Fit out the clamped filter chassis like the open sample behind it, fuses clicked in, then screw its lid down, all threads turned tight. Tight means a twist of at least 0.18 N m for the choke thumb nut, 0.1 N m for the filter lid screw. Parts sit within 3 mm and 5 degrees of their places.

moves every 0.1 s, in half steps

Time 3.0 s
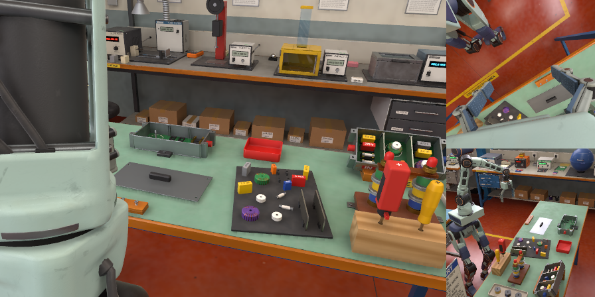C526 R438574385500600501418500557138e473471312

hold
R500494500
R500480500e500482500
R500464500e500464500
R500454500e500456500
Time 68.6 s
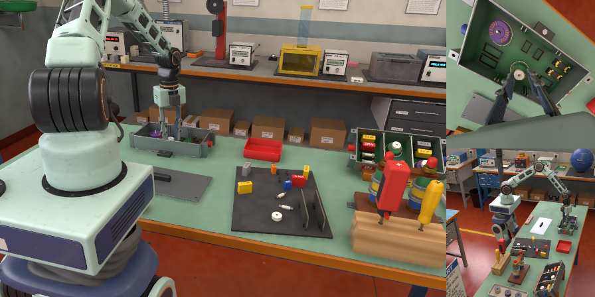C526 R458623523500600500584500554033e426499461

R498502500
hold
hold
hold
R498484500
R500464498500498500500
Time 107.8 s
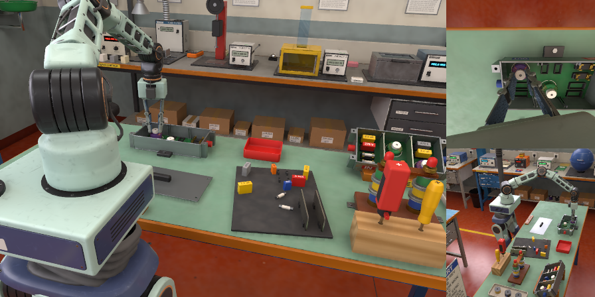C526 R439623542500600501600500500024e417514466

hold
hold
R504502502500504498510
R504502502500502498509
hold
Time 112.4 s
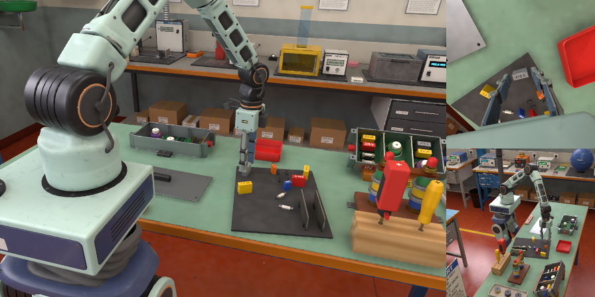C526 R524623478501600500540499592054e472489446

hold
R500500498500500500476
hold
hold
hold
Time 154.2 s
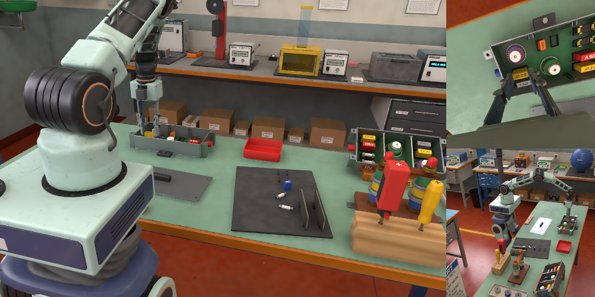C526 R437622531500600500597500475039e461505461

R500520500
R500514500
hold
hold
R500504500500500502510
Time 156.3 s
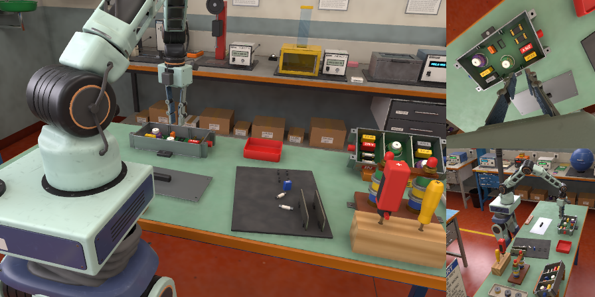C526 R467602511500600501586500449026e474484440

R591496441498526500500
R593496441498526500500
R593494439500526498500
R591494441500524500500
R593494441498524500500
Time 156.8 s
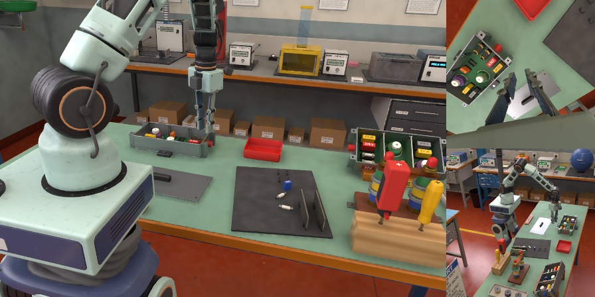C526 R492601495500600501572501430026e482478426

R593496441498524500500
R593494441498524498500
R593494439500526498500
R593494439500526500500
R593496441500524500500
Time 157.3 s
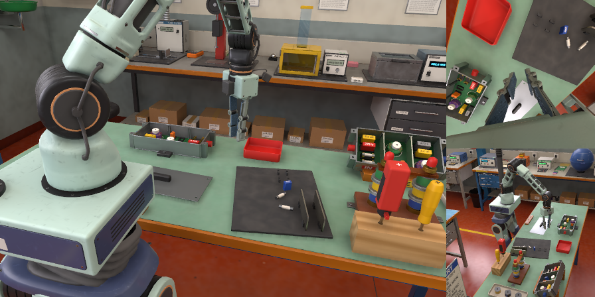C526 R517599478500600500553500415026e488476415

R593496441498524500500
R593496441498526498500
R591496441500524498500
R589502444500524498500
R583514446500522500500
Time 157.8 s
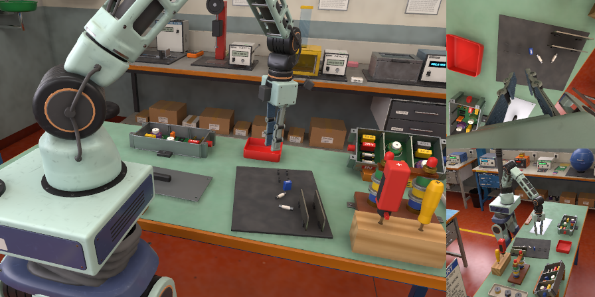C526 R540599464501600500535500406026e495479407

R570538457500518500500
R552556467500514498500
R533560478498510498500
R515552489
R506540498
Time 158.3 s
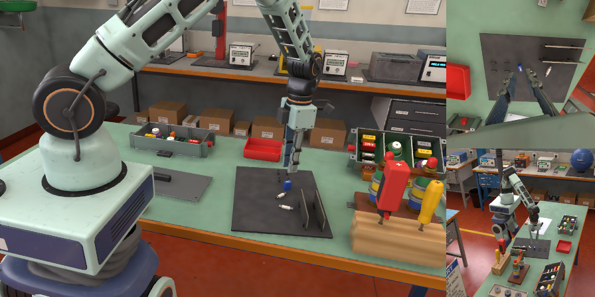C526 R553613456500600499523499403026e504488407

R500526500
hold
hold
hold
R500512500502502500500
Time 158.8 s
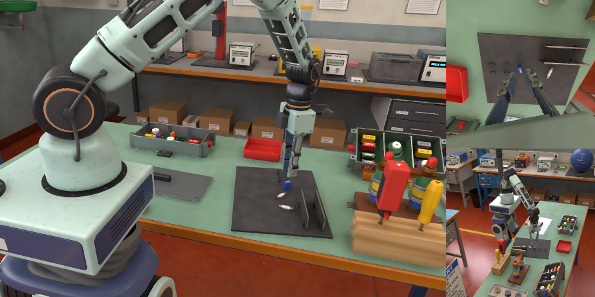C526 R553615456501600499524499403026e505489408

R500524500502504500500
R500536500
R500542502
R500534500500502500500
R500524500
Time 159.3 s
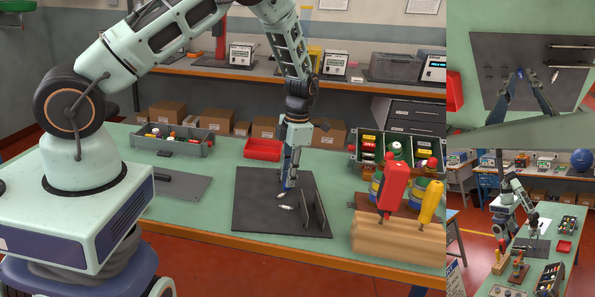C526 R553624456500600500521500402026e508494409

R500510500
R500504500
hold
R500500500500500500474
hold
hold
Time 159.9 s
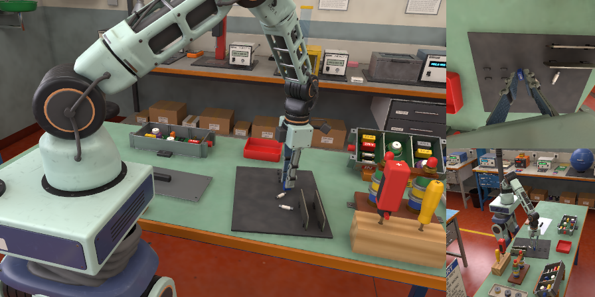C526 R553625456501600500521500402018e508495410

hold
hold
hold
hold
hold
R498484502
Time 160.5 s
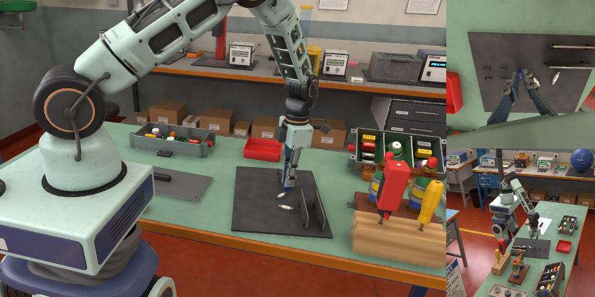C526 R553625456501600500521500402011e508495410

R494464506500504500500
R481442517500514500500
R464434534500524500500
R446446551500534500500
R431468561500544500500
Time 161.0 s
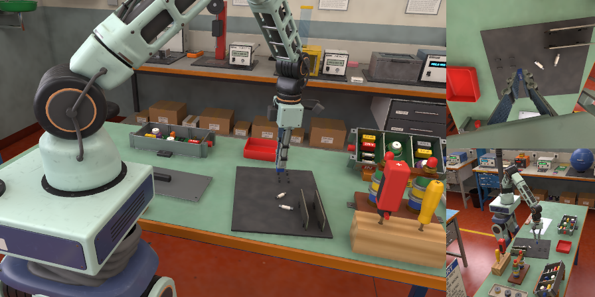C526 R545612463501600501504501400011e500485412

R425482570500550502500
R422488574498552502500
R420492576498554502500
R420494574500554500500
R419492572500554500500
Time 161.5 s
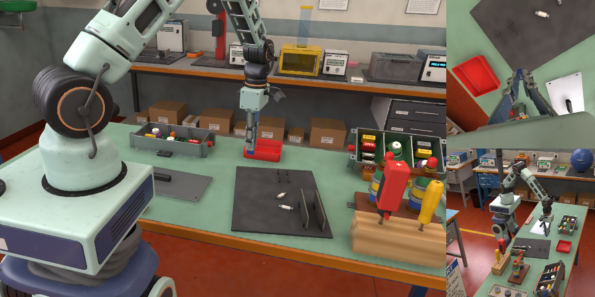C526 R524608483500600500457500410011e487482426

R420492574500554500500
R420492574500554500500
R419494572500554500500
R420492574502554500500
R422492574500554500500
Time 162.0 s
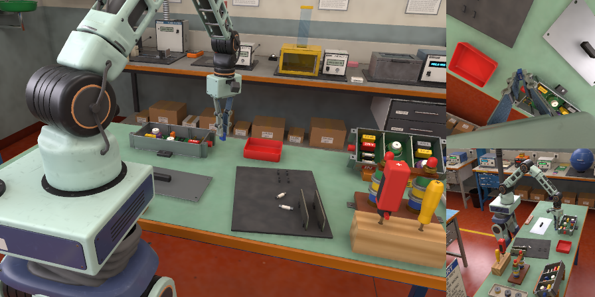C526 R502606503501600500418501442011e473483439

R422492574500554502500
R420494576500554500500
R422494574500554500500
R421494572502554500500
R423502570502552500500
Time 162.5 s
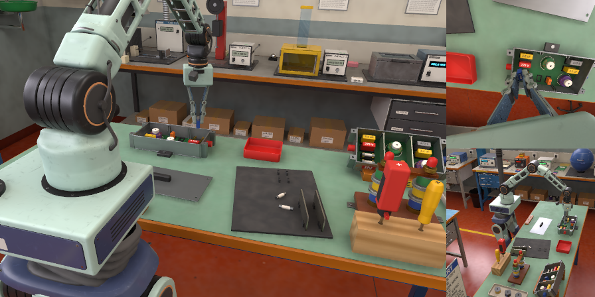C526 R480604523500600500401500490011e458489451

R429514566500548500500
R443536555500540500500
R454556542502532500500
R471562527502520500500
R485554513502510500500
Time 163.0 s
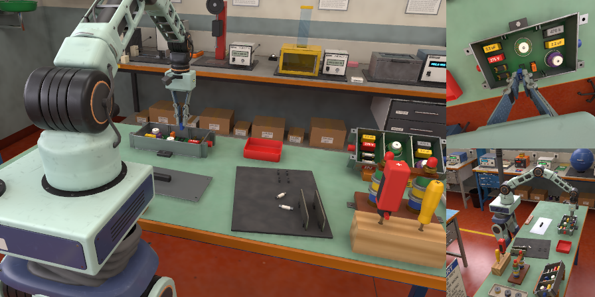C526 R466614537501600500403501523011e449502462

R496540504
R500524500
R500510500500500500500
hold
hold
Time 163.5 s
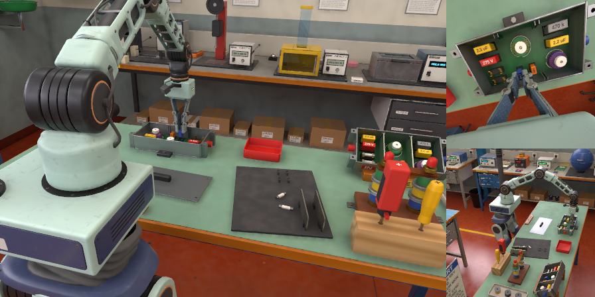C526 R465620537501600501403500525011e449505464

hold
R502504500
R502510502
R502518502
R500522502
R500520500
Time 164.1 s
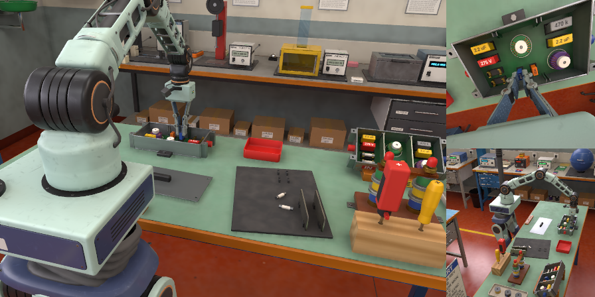C526 R465624538500600500403500525011e449507465

R502514500
hold
hold
R500504500500500500510
R500504500500500500509
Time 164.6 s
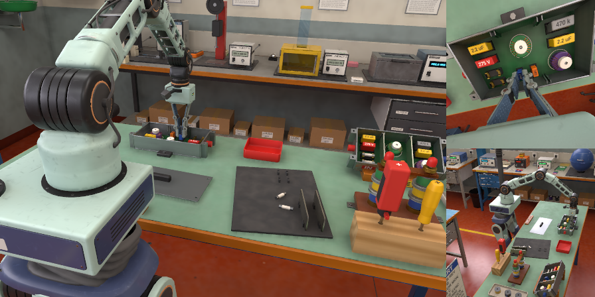C526 R465625538500600501403500525012e450508465

hold
hold
hold
hold
R500484500
R502464498
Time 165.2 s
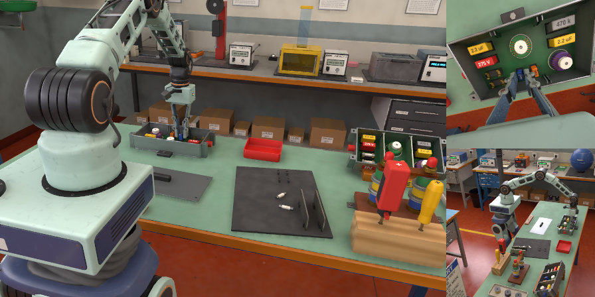C526 R465626538500600501403500525020e450508465

R508438492500498500500
R515422483498494500500
R530424468500490500500
R544440450500486500530
R557464433498482500500
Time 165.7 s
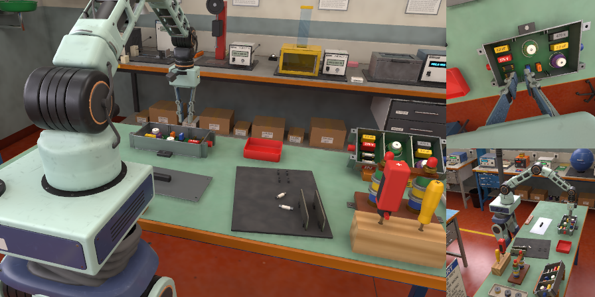C526 R471607531501600501402500518021e452493456

R566482425498478500500
R570492422500476500500
R572494418500476500500
R572496418498476500500
R572496418498476500500
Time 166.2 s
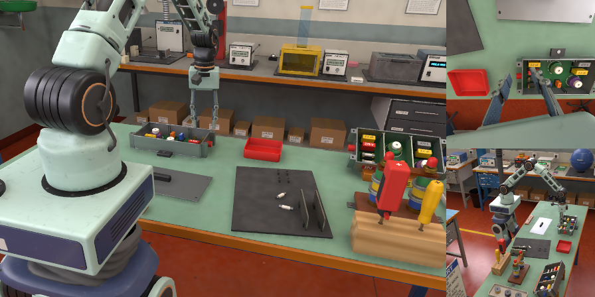C526 R488604512501600501400501499050e463482443

R572496420498476500500
R572494418500476500500
R574496418500476500500
R572496418498476500500
R572496420498476500500
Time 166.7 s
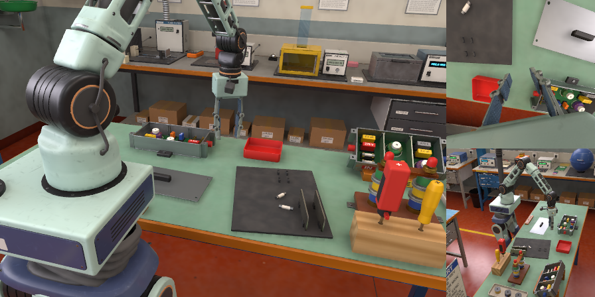C526 R508603489500600501403501476050e473476431

R572496420500476500500
R572496418500476500500
R570494420500476500500
R570494422500478498500
R570498420498478498500
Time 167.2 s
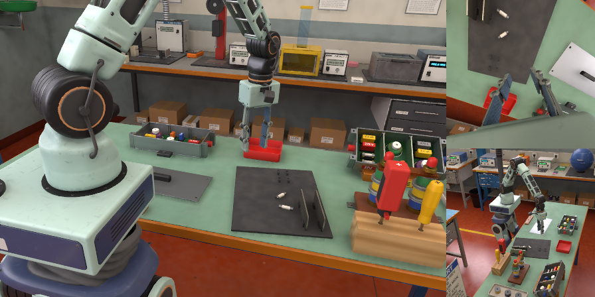C526 R529601465501600501412501453050e482474418

R568506423498476500500
R565518429500478500500
R553540441500482500500
R542556454500486498500
R523558475
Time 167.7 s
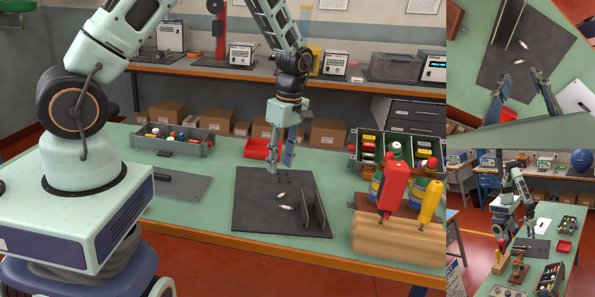C526 R545609448500600501422501438050e493478410

R511554485500496498500
R504538496
R502522498
R500510500
hold
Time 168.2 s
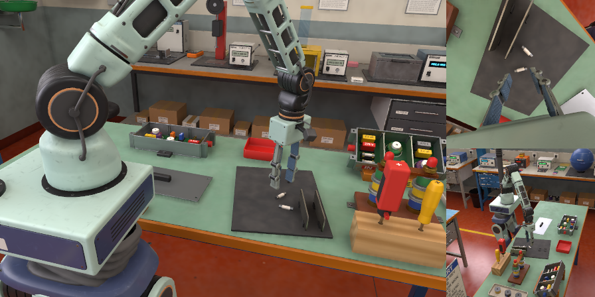C526 R546618446501600501423501436050e498483412

hold
hold
R500510500498502500500
R500524502
R500536502
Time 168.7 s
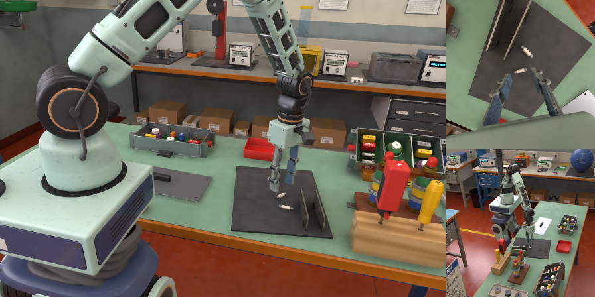C526 R546621446501600500422501437050e498484413

R500540500
R500534500
R500522502500500500500
R500510500
hold
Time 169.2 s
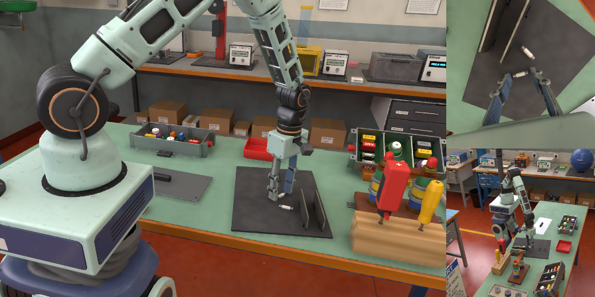C526 R546628446501600500422500437050e502489415

hold
R500500500500500500478
hold
hold
hold
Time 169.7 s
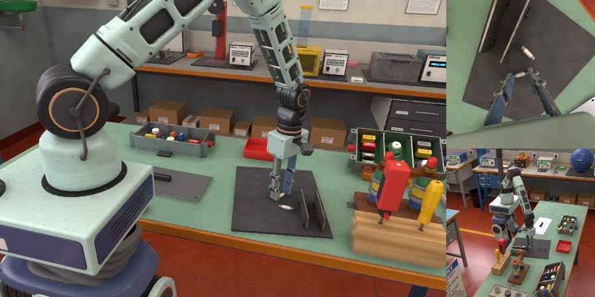C526 R546628446501600500422500437037e502489415

hold
hold
hold
hold
R498484502
R494464506500502500500
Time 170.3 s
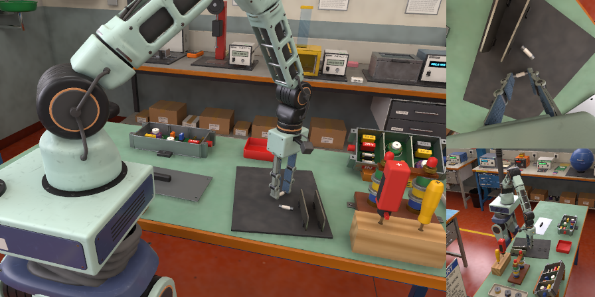C526 R546626446501600500422501437037e501488415

R483444521500508500500e462466508
R470436538500512500500e451462516
R455446556498518500500e449468527
R443464569498522500500
R438478579500526500500
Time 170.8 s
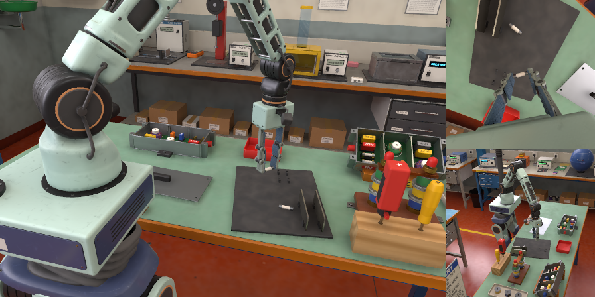C526 R537613458501600500415501448037e489480420

R432484583500528502500
R432488583500528502500
R432488585500528500500
R432488585500528500500
R434488583502526500500
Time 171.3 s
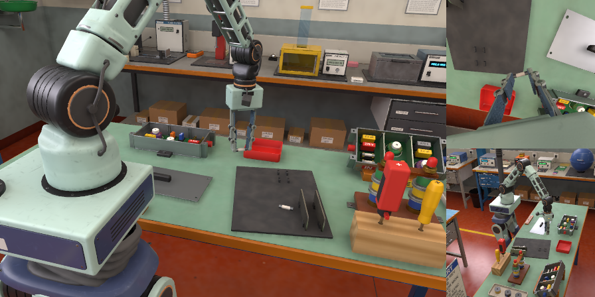C526 R517609483501600500403501474037e477479432

R432488583502526500500
R434488583500526500500
R432486583500528500500
R432486585502528500500
R432488585502528500500
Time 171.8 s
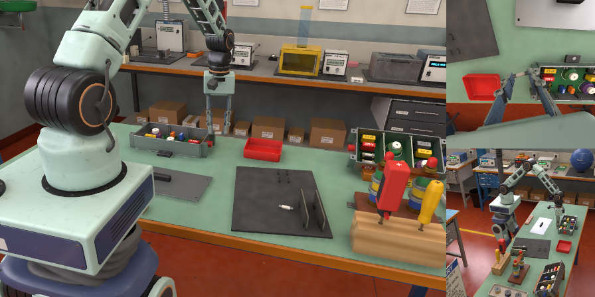C526 R500605504501600500400501497037e466482443

R432490583500526500500
R438500579500526500500
R440514575502524500500
R449538563502520500500
R462556548502516500500
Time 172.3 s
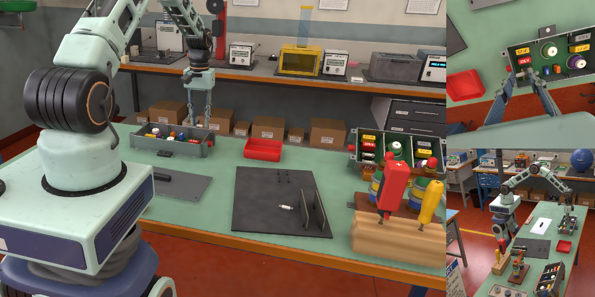C526 R482610526501600500402501521037e456492455

R477560529502510500500
R489554515502506500500
R496538504
R500524502
R502512498
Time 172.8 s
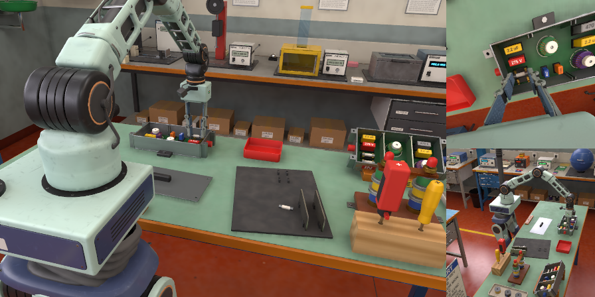C526 R480620529501600500403501525037e455501460

hold
hold
hold
R500504502
R498512502498498502500
R498520502
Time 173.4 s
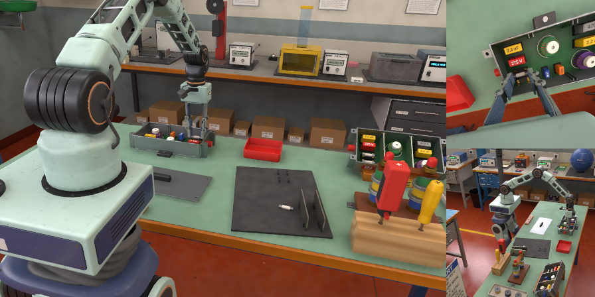C526 R480622529500600500403500525037e456502461

R500524500
R500522498
R500522500
R500522500
hold
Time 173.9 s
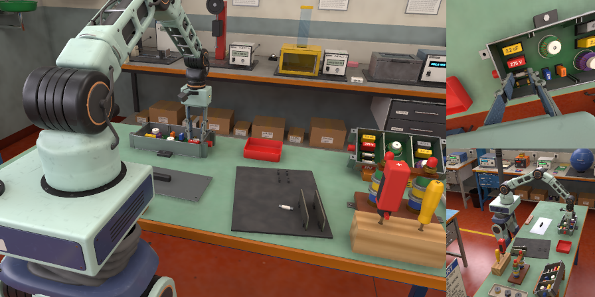C526 R480625529500600500403500525037e456504462

hold
hold
R500508500500500500510
R500502500500500500507
hold
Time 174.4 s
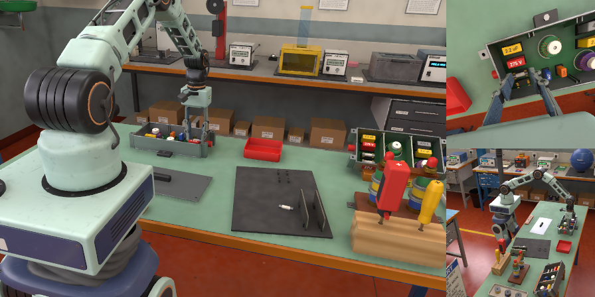C526 R480625529500600500403500525043e456504462

R500498500
R500492500
R502484500
R502480500
R500484500500500498500
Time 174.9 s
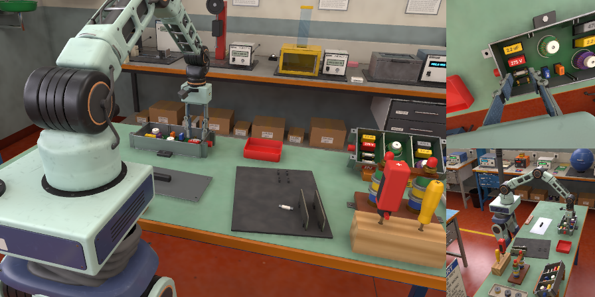C526 R480622529500600500403500525044e456502461

R500490500
hold
hold
R500500500500500500460
R500500500500500500460
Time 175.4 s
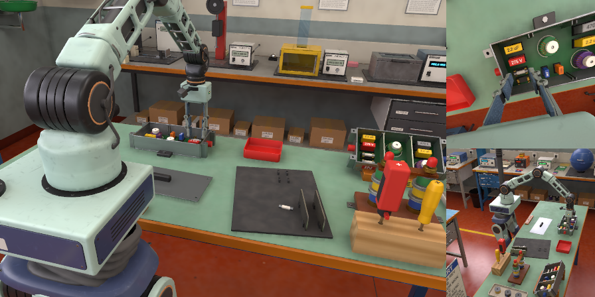C526 R480621529501600500403501525039e455501461

R500500500500500500460
R500500500500500500466
hold
hold
R500502500
